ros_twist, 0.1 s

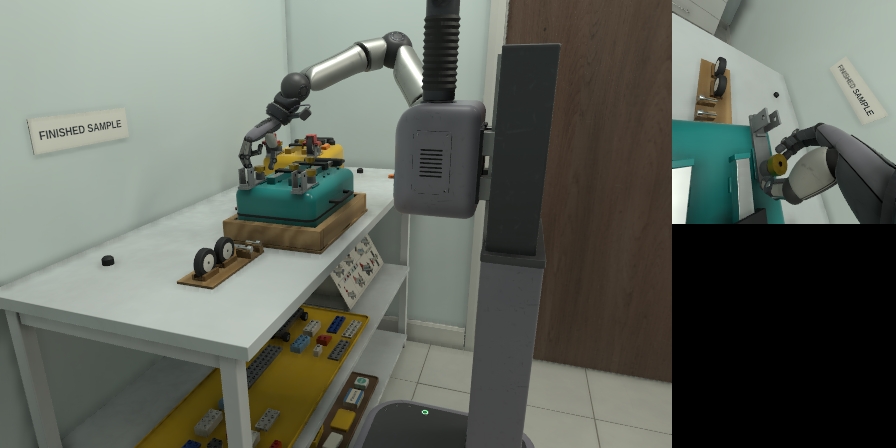R 466 -41 925, -1 0 -100, 77 64 -1, 33, tips 13 17 104, 20 62 105, 5 62 105, -9 34 55. Base. Camera -98 977 1153, 33 -89 -31, -94 -34 -1

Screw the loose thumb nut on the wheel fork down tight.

twist: {linear: {x: 0.000, y: 0.000, z: 0.000}, angular: {x: -0.02, y: -0.01, z: 1.95}}
gripper: {position: 0.033}
thumb: {thumb_x: 0.000, thumb_y: 0.000, thumb_z: 0.000}
index: {index_x: 0.000, index_y: 0.000, index_z: 0.000}
middle: {middle_x: 0.000, middle_y: 0.000, middle_z: 0.000}
ring: {ring_x: 0.000, ring_y: 0.000, ring_z: 0.000}
cmd_vel: {linear: {x: 0.000, y: 0.000}, angular: {z: 0.00}}
